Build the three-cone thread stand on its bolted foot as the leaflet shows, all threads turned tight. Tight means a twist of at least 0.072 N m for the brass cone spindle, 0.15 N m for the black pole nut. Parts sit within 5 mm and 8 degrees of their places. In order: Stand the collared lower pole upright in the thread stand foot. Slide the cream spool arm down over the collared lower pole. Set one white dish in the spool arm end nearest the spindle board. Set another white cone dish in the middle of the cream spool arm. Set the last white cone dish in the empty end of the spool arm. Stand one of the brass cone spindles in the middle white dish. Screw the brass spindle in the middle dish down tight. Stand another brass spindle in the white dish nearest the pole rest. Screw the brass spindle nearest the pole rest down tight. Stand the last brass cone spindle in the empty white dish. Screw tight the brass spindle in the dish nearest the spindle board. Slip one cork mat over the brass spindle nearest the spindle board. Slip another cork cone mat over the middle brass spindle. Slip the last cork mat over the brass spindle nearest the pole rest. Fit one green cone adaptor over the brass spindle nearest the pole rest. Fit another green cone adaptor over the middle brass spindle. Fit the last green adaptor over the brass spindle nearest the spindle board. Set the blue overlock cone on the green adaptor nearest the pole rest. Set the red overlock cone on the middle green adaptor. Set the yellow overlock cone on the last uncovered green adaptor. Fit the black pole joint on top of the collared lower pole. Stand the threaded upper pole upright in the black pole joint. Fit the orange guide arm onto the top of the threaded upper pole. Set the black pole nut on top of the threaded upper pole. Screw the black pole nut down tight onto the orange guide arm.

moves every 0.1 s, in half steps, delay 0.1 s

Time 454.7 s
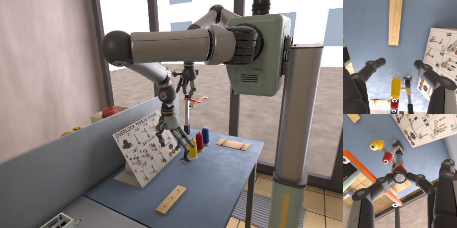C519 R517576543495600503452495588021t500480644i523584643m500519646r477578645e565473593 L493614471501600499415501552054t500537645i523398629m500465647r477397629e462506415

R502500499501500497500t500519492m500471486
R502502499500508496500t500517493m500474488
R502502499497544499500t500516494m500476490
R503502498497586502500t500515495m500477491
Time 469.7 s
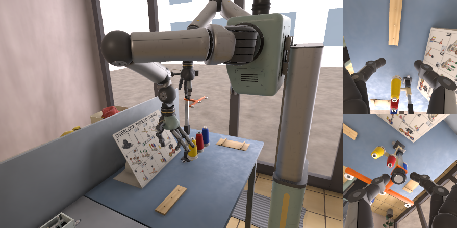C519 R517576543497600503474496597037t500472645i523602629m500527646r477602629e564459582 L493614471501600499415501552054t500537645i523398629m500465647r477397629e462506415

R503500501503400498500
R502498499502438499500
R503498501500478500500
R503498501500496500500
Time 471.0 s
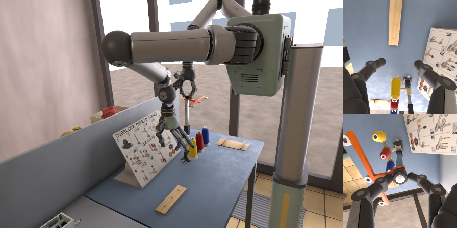C519 R516576543497600503425496566026t500478645i523602629m500522646r477602629e564456579 L493614470501600499415501552054t500537645i523398629m500465647r477397629e462506415

R504498500500506500500t500506497i500498502m500489496r500496503
R504498500498544501500t500510496i500495504m500482493r500494505
R504498500497586502500t500512496i500494505m500481493r500494505e497512511
R503498501496604505500t500512496i500494505r500494505
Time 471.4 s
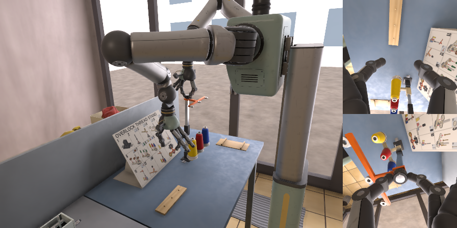C519 R517576543497600503435496576023t500480644i523601631m500520646r477599632e564457580 L493614470501600499415501552054t500537645i523398629m500465647r477397629e462506415

R503498501496606505500i500494505r500494505
R504498500496608505500i500493505r500493505e497516511
R503498498495610503500i500493504r500493504
R503498498495608503500i500493504r500493504
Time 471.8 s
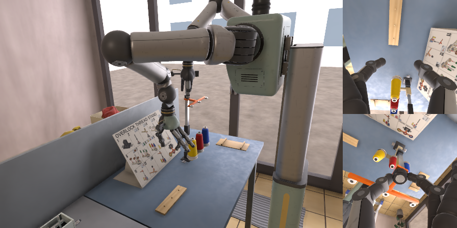C519 R517576543496600503509497600022t500480644i523593637m500520646r477592637e564460583 L493614471501600499415501552054t500537645i523398629m500465647r477397629e462506415

R503498498495608503500i500493504r500493504e498514508
R504498500498606504500i500494504r500493504
R504498500498606504500i500494503r500493504
R502498499495606503500i500493503
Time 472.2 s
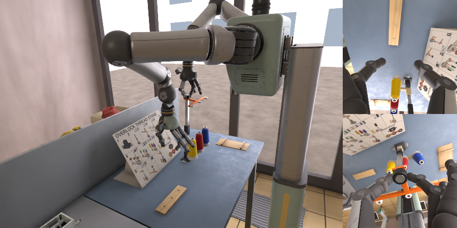C519 R517576543497600503578501562022t500480644i523585641m500520646r477584642e564463585 L493614471501600499415501552054t500537645i523398629m500465647r477397629e462506415

R502498499495608503500e497516511
R503498501496608505500
R503498498496608505500
R503498498495606503500e497514507
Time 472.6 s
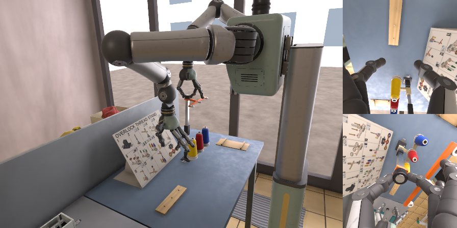C519 R517576543496600503599504486022t500480644i523579644m500520646r477579645e563467588 L493614471501600499415501552054t500537645i523398629m500465647r477397629e462506415

R502500499497608502500
R502498499497608502500
R502498499496608505500e500514507
R503500501496608505500
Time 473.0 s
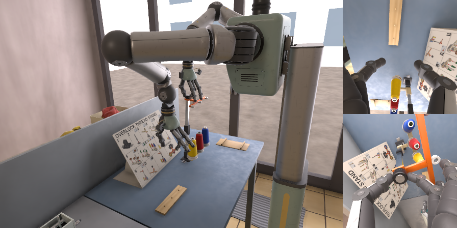C519 R517576542497600503558504419022t500480644i523578644m500520646r477579645e563470590 L493614471501600499415501552054t500537645i523398629m500465647r477397629e462506415

R503498501495606503500
R503498501495606503500e497514507
R502498499496608505500
R502498499496608505500
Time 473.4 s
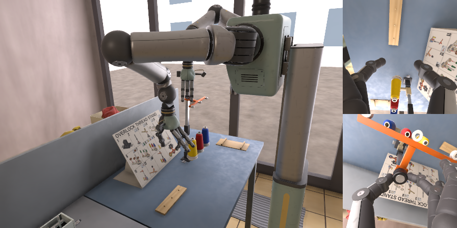C519 R517576543497600503482502402022t500480644i523578644m500520646r477579645e563473591 L493614471501600499415501552054t500537645i523398629m500465647r477397629e462506415

R503500501495608503500e499514506
R503500501495608503500
R503498501495608503500
R504498500495608503500e498514504
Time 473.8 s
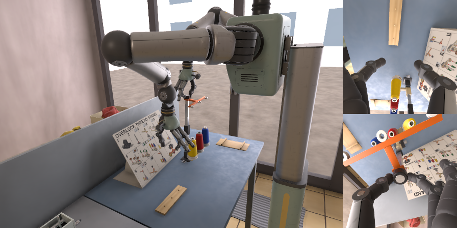C519 R516577543496600503416499446022t500480644i523578644m500520646r477579645e563476593 L493614471501600499415501552054t500537645i523398629m500465647r477397629e462506415

R503498501497602502500
R502498499499564503500
hold
Rt500510496i500499501m500485495
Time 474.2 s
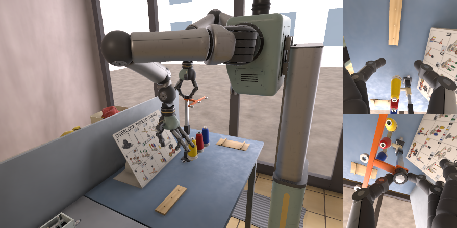C519 R516577543497600503401496510022t500480644i523578644m500520646r477579645e562478594 L493614471501600499415501552054t500537645i523398629m500465647r477397629e462506415

Rt500506498m500491498r500499500
Rt500504499m500495499
Rt500501500m500498500r500501500
R504500500500502500500t500499500i500501499m500499499r500501500
R504498500m500500499
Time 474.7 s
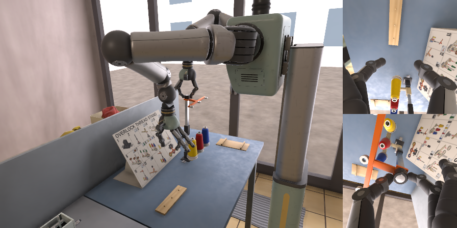C519 R516576543496600503401496511024t500479645i523578645m500521647r477579645e562478594 L493614471501600499415501552054t500537645i523398629m500465647r477397629e462506415

R504498500500492500500
R502498499502454499500t500499500m500501500
R502498499502414496500t500496500i500503499m500503500r500503499e500490496
R503498498502396496500t500493500i500509495m500505500r500509495
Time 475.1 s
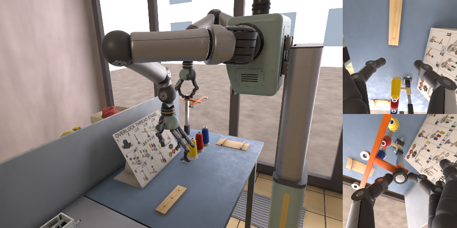C519 R516576543497600503401497488027t500478645i523579644m500522646r477580645e562478594 L493614471501600499415501552054t500537645i523398629m500465647r477397629e462506415

R503498498503394498500i500513493r500515490e502482492
R504498500505392497500t500496500i500513492r500514491
R504498500505392497500i500514491r500511492
R503500501505392497500i500511492r500509493
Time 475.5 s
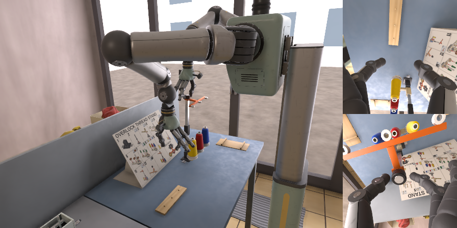C519 R517576543497600503440500420037t500472645i523592637m500527646r477594636e563474592 L493614471501600499415501552054t500537645i523398629m500465647r477397629e462506415

R503500501505392497500i500508494r500506494e500486493
R503498501505392497500m500500501r500505496
R504498500504394495500
R503498498504394495500i500501499e500486493
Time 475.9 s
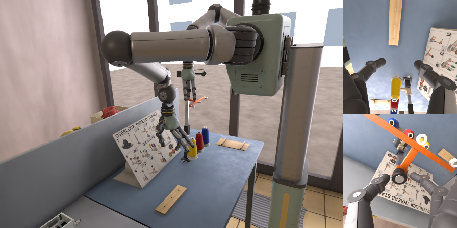C519 R517576543496600503516504401038t500471645i523601630m500527647r477602630e563472591 L493614471501600499415501552054t500537645i523398629m500465647r477397629e462506415

R503498501503392498500i500501499
R503498501503392498500
R504500500505394497500e498484489
R504500500505392497500
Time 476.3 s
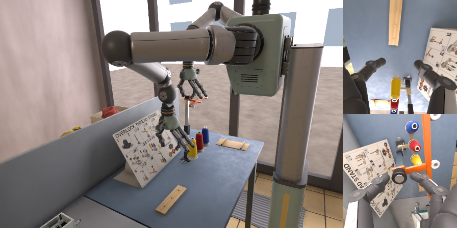C519 R517576543496600503582504444038t500471645i523602629m500527647r477603629e564469590 L493614470501600499415501552054t500537645i523398629m500465647r477397629e462506415

R503498501505392497500
R503498501505392497500e498486489
R502498499505392497500
R502498499504392495500
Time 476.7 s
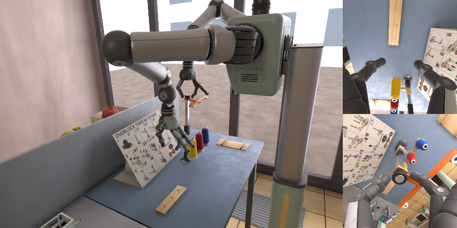C519 R517576543496600503598503521038t500471645i523602629m500527647r477603629e563466587 L493614471501600499415501552054t500537645i523398629m500465647r477397629e462506415

R503498501502392496500e503486489
R503498501503392498500
R503498501505394497500
R502498499505394497500
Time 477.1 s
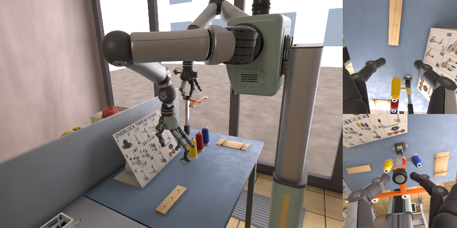C519 R517576543497600503552499586038t500471645i523602629m500527647r477603629e564462585 L493614471501600499415501552054t500537645i523398629m500465647r477397629e462506415

R502500499503394498500e499484487
R503500501503392498500
R503498501505392497500
R503498498504392495500
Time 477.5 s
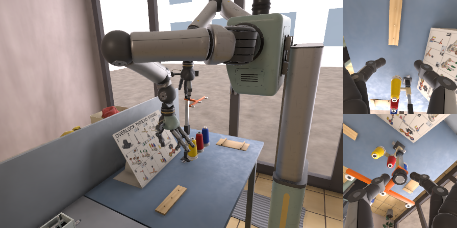C519 R516576543496600503474496597038t500471645i523602629m500527647r477603629e564459582 L493614470501600499415501552054t500537645i523398629m500465647r477397629e462506415

R502498499504400495500e497486483
R500498500502440499500
R503498501500478500500
R504500500500496500500
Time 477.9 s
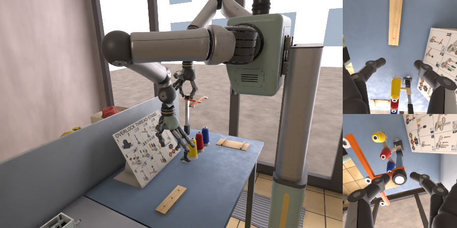C519 R516576543497600503426496567038t500471645i523602629m500527647r477603629e564456579 L493614470501600499415501552054t500537645i523398629m500465647r477397629e462506415

hold
Rt500502500m500497500
R506498501t500505500m500494500
hold
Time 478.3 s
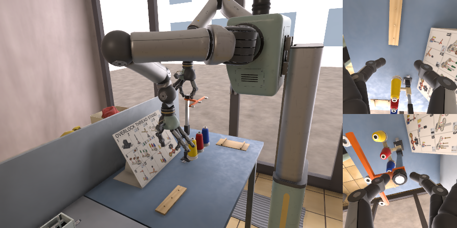C519 R517576543497600503425496566036t500472645i523602629m500526647r477603629e564456579 L493614471501600499415501552054t500537645i523398629m500465647r477397629e462506415

R504498502t500505500m500494500
Rt500505500m500494500
Rt500505500m500494500
Rt500501500m500497499
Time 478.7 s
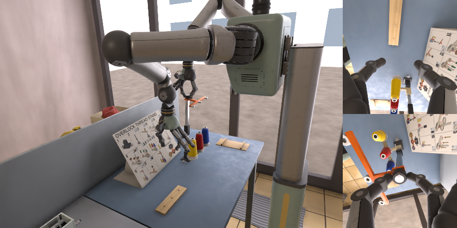C519 R517576543497600503425496566025t500477645i523602629m500520648r477603629e564456580 L493614471501600499415501552054t500537645i523398629m500465647r477397629e462506415

Rt500505498i500498502m500490496r500499501
R504500500500506500500t500510496i500495504m500483493r500496504
R504500500499544503500t500513495i500494505m500480491r500492506
R504498500498586504500i500494505m500481492r500493506
R503498501495604503500t500513496i500494505m500480492r500494505e498514513
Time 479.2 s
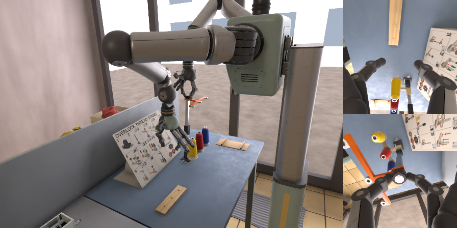C519 R517576543497600503435495576022t500478645i523598632m500518646r477599633e564457580 L493614470501600499415501552054t500537645i523398629m500465647r477397629e462506415

R503498501495608503500i500493505r500493505
R504498500496608505500i500493504
R503498498496608505500i500493504
R504498500495608503500i500493504r500495503e498514508
